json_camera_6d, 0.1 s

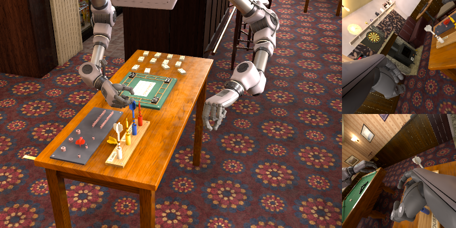R -148 -65 1552, 95 21 22, 1 71 -71, 20, tips 16 22 108, 23 71 110, 5 44 74, -11 40 66, -27 38 60. L 141 43 1329, -15 98 12, 84 6 54, 12, tips 15 -33 124, 22 -61 125, 5 -60 125, -11 -40 66, -27 -38 59. Base. Camera 940, 2 -85 -52
{"right": {"position": [-0.148, -0.065, 1.552], "rotation": [0.303, -0.674, -0.673, 0.011, 0.709, -0.705], "gripper": 0.020, "thumb": [0.016, 0.022, 0.108], "index": [0.023, 0.071, 0.110], "middle": [0.005, 0.044, 0.074], "ring": [-0.011, 0.040, 0.066], "little": [-0.027, 0.038, 0.060]}, "left": {"position": [0.141, 0.043, 1.329], "rotation": [-0.520, -0.178, 0.835, 0.842, 0.060, 0.537], "gripper": 0.012, "thumb": [0.015, -0.033, 0.124], "index": [0.022, -0.061, 0.125], "middle": [0.005, -0.060, 0.125], "ring": [-0.011, -0.040, 0.066], "little": [-0.027, -0.038, 0.059]}, "base": [0.000, 0.000, 0.000]}

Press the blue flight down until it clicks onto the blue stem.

{"right": {"position": [-0.148, -0.062, 1.554], "rotation": [0.300, -0.673, -0.676, 0.003, 0.709, -0.705], "gripper": 0.021, "thumb": [0.015, 0.022, 0.108], "index": [0.023, 0.071, 0.109], "middle": [0.005, 0.044, 0.075], "ring": [-0.011, 0.040, 0.066], "little": [-0.027, 0.038, 0.059]}, "left": {"position": [0.141, 0.043, 1.329], "rotation": [-0.520, -0.178, 0.835, 0.842, 0.060, 0.537], "gripper": 0.012, "thumb": [0.015, -0.033, 0.124], "index": [0.021, -0.060, 0.125], "middle": [0.005, -0.061, 0.125], "ring": [-0.011, -0.040, 0.066], "little": [-0.027, -0.038, 0.059]}, "base": [0.000, 0.000, 0.000]}
